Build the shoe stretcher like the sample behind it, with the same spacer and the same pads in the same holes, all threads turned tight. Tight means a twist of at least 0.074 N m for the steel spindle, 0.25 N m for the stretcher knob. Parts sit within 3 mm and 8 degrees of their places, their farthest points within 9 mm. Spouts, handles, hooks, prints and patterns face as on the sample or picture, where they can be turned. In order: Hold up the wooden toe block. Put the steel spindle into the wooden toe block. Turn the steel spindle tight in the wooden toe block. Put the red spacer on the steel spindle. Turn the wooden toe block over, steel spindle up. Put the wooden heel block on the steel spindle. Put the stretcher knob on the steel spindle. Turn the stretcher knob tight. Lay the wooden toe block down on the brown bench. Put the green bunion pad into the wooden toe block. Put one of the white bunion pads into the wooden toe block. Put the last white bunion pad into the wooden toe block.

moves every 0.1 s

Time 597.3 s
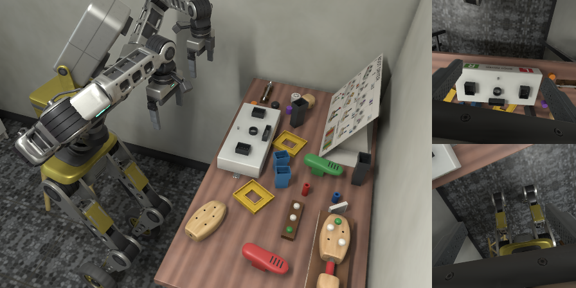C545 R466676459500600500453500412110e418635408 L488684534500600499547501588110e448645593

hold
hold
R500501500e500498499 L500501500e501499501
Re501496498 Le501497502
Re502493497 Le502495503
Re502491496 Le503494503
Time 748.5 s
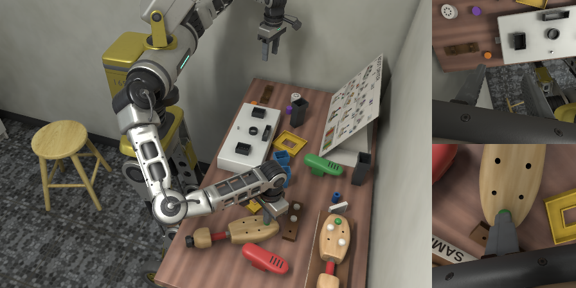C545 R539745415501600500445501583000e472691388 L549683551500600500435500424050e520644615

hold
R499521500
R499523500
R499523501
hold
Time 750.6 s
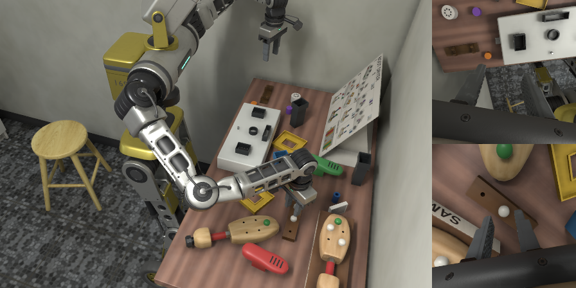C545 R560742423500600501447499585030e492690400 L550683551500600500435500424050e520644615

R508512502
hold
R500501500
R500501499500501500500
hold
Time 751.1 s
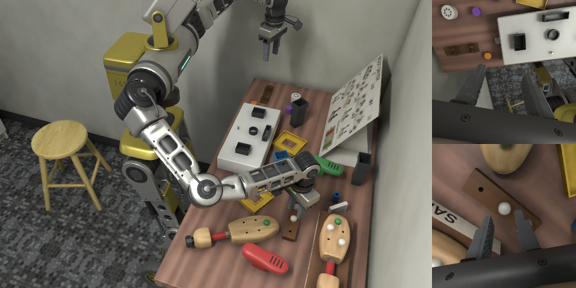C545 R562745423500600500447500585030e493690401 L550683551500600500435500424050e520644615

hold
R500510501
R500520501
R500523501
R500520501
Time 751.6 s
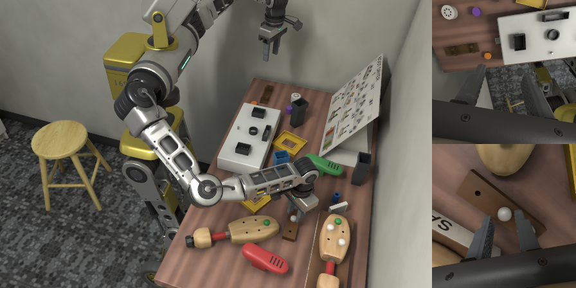C545 R562751423500600500447500585030e493692403 L550683551500600500435500424050e520644615

R500512500
hold
R500500500
R500500500500500500470
hold
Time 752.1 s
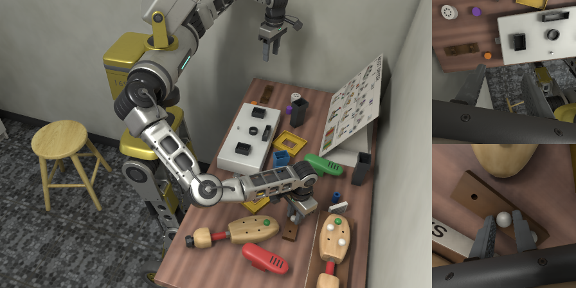C545 R562754423500600500447500585019e493693404 L550683551500600500435500424050e520644615

hold
hold
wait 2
R500487500e499499498
R498472500500502500500
R491462499500509500500
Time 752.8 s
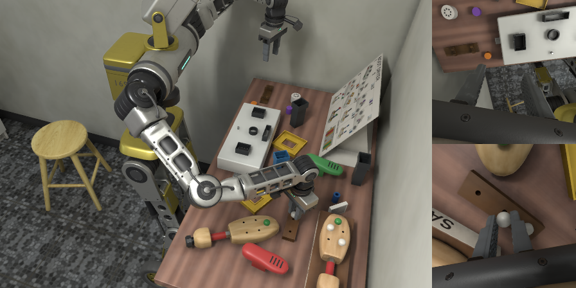C545 R562748423500600500448500586019e493692402 L550683551500600500435500424050e520644615

R481460497500517500500
R466474495500520500500
R454492494500520500500
R450502493501520501500
R451505493501519501500
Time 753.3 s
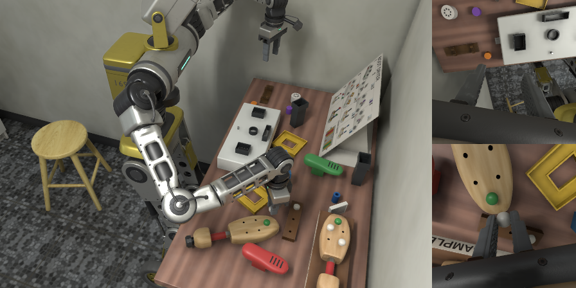C545 R543737420501600500481500598019e477692391 L550683551500600500435500424050e520644615

R462509495501514501500
R475510497500509501500
R488507498500505501500
hold
hold
hold
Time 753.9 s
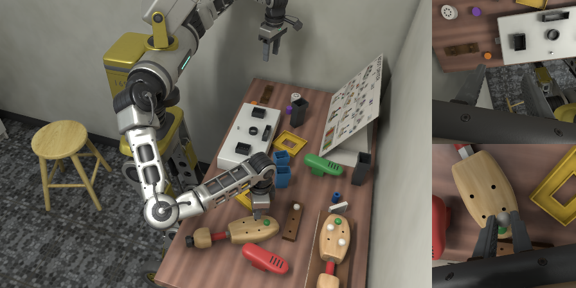C545 R531741419500600500497500600019e467693387 L550683551500600500435500424050e520644615

R500508500501500500500
R500515500502500500500
R500514500
R500510500
R500510500
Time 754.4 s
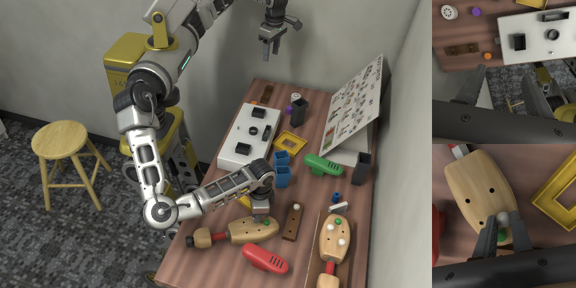C545 R531745419500600502497498600019e466694387 L550683551500600500435500424050e520644615

R500511500
R499514500
R499517500
R499521500e497509506
R499523500
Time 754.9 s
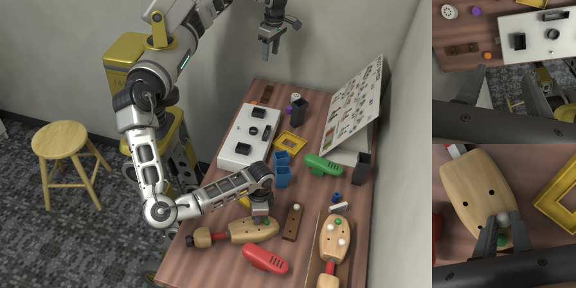C545 R531748419500600502497498600019e465695388 L549683551500600500435500424050e520644615

R499523500
hold
hold
hold
R499512500
R499502500501500501511
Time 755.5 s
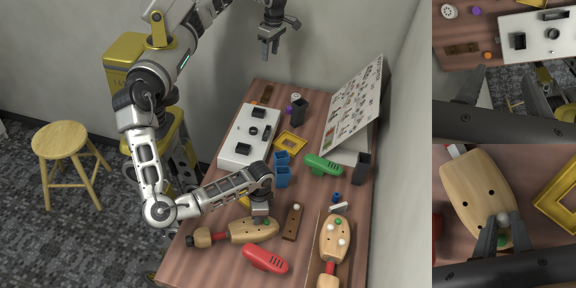C545 R531749419501600501497499600019e465696388 L549683552500600500435500424050e520644615

R499500500
hold
hold
R500498500
R502486501500499500500
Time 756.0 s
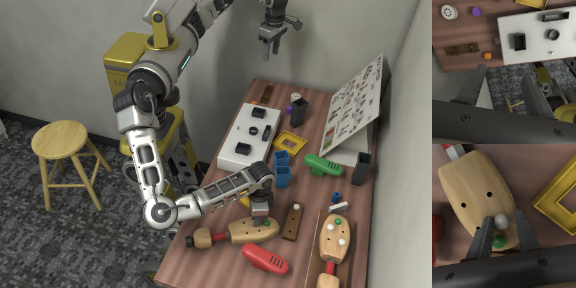C545 R531749419500600502497498600030e465696388 L550683551500600500435500424050e520644615

R507474503500497500500
R523476510500490500500
R540483518499483500500
R548490522499480500500
R549496522499479499500
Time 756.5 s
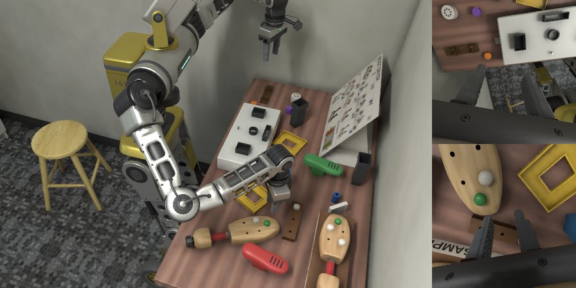C545 R546738426499600501474499597030e482693394 L550683551500600500435500424050e520644615

R549502522499479499500
R546508521499481499500
R533516515499486499500
R518520507499492499500
R507514502
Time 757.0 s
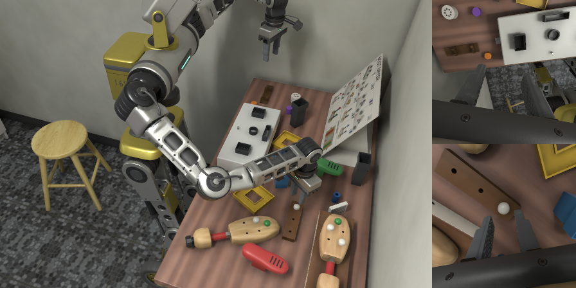C545 R566743435500600500447500585030e499691408 L550683551500600500435500424050e520644615

R502506501
hold
hold
R500510499
R500520499
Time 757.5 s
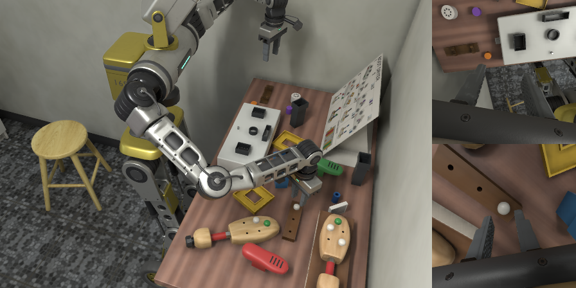C545 R566746435501600500447501585030e499691409 L550683551500600500435500424050e520644615

R499523500
R499519500
R500511500
hold
hold
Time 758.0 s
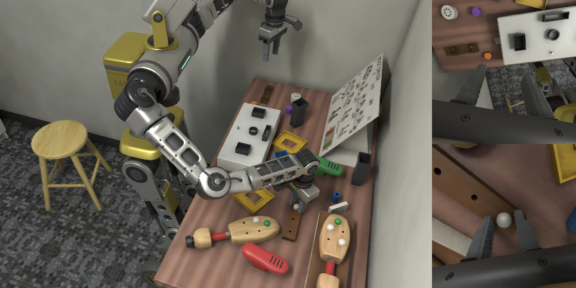C545 R566754435501600500447501585030e498694411 L550683551500600500435500424050e520644615

R500500500500500500470
hold
hold
hold
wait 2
R500489500
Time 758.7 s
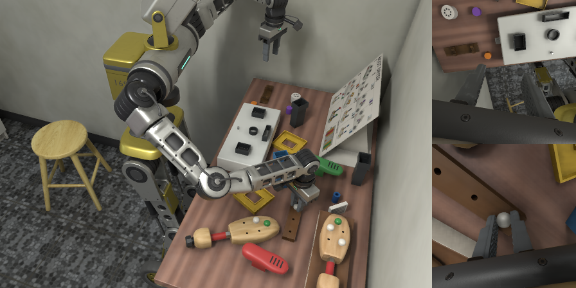C545 R566754435500600500447501585019e498694411 L550683551500600500435500424050e520644615

R497477499
R486473491501500500500e489497483
R474475483
R467477479501500501500
R465479478501500501500
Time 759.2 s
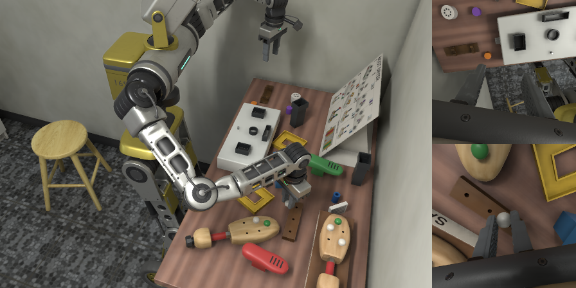C545 R555740427501600501447500585019e490692400 L550683551500600500435500424050e520644615

R463484477501500501500
R461489476501500501500
R461495476
R461500476501500501500
R462505476
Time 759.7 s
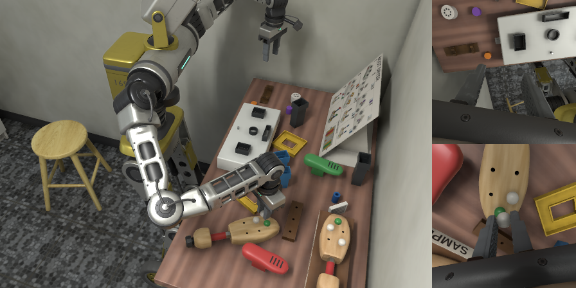C545 R534736414500600502447498585019e470688385 L550683551500600500435500424050e520644615

R464508477501500501500
R473510483
R483511489
R492507495
hold
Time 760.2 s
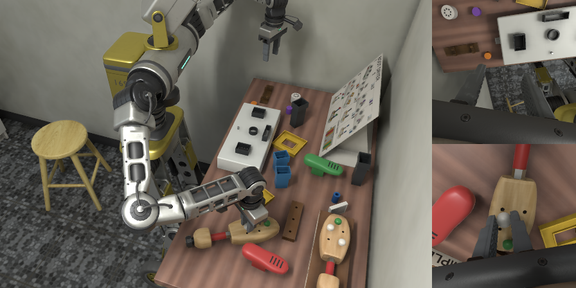C545 R523741407499600503447497585019e456684380 L550683551500600500435500424050e520644615

hold
R501508500499500499500
R501515499498500499500
R500515499498500499500
R500510500
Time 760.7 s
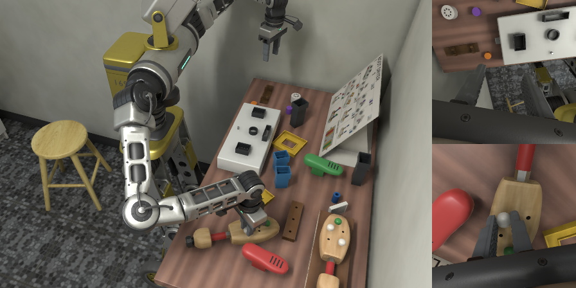C545 R523746407501600501447499585019e456686380 L550683551500600500435500424050e520644615

R500509500
R500511500
R500514500
R500518500
R500521500
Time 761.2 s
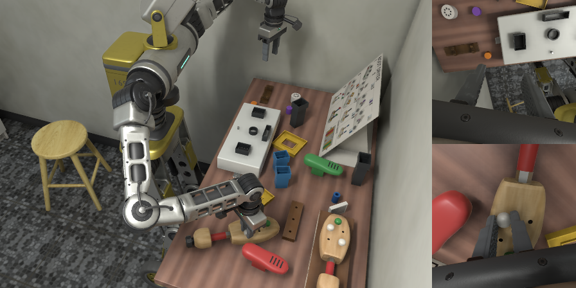C545 R523748407501600501447500585019e456687381 L549683551500600500435500424050e520644615

R499523500
R499524500
hold
hold
R499512500
R499503500500500501511
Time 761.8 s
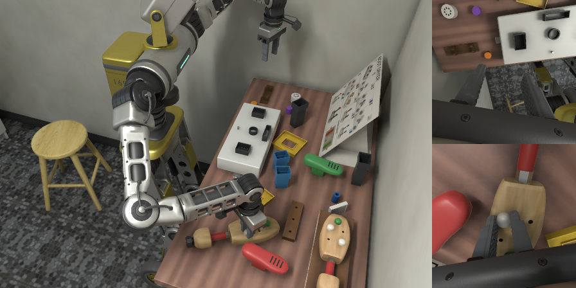C545 R524749407502600501447500585019e456687381 L549683552500600500435500424050e520644615

R499501500
hold
hold
R500498500
R500490500
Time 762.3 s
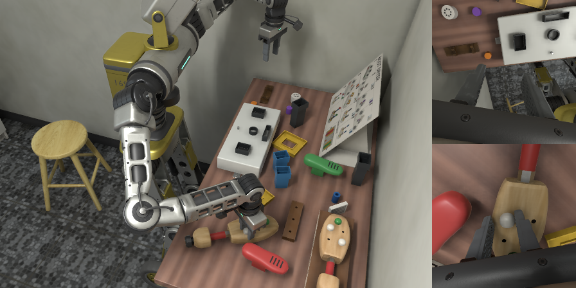C545 R523749407500600501447499585030e456687381 L550683551500600500435500424050e520644615

R499480500
R496470501
R494463502
R491461502
R488464503500500500520
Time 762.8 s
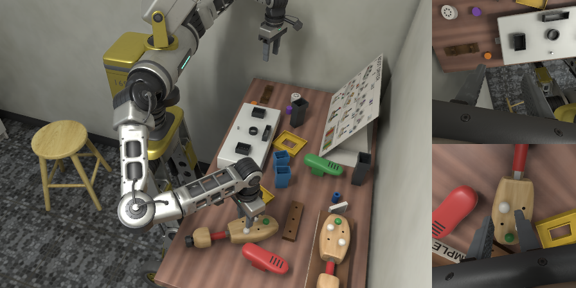C545 R521732408501600501447500585030e454680378 L550683551500600500435500424050e520644615

R490472503
R493480502
R496490501
R498497500
hold
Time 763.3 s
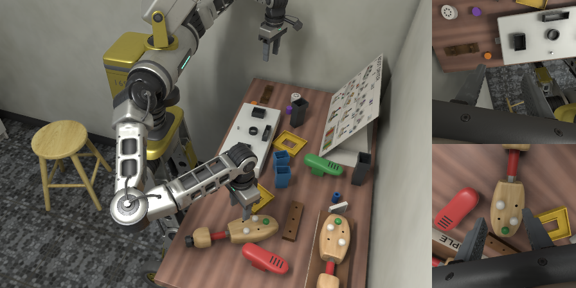C545 R517722408501600501447500585050e452676376 L550683551500600500435500424050e520644615

hold
hold
hold
hold
hold
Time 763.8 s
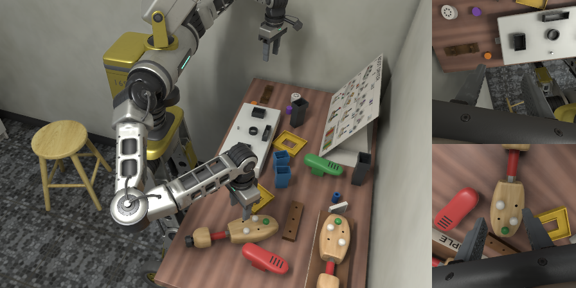C545 R517722409501600501447500585050e452676376 L550683551500600500435500424050e520644615

hold
hold
hold
hold
hold
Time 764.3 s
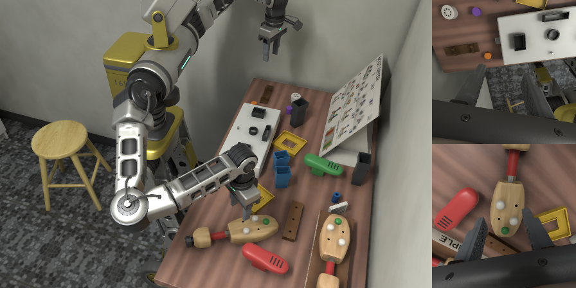C545 R517722409501600501447500585050e452676376 L550683551500600500435500424050e520644615

done
